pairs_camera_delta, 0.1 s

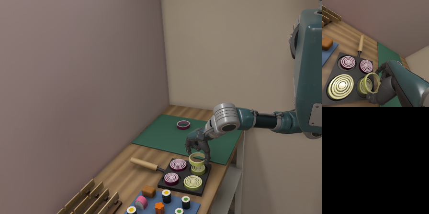R 133 179 968, 8 88 46, -67 -29 68, 39, tips 15 10 124, 15 84 125, 7 43 72, -10 40 65, -22 39 59. Base. Camera 660, -9 -90 -43

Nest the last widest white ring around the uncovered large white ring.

position x=+2 y=+3 z=-3 rotation rx=-0.2 ry=+0.2 rz=+0.1 grip=-1 thumb thumb_x=+0 thumb_y=+1 thumb_z=+0 index index_x=+0 index_y=+0 index_z=+0 middle middle_x=+0 middle_y=+0 middle_z=+0 ring ring_x=+0 ring_y=+0 ring_z=+0 little little_x=+0 little_y=+0 little_z=+0 | base forward=+0 left=+0 turn_left=+0.0
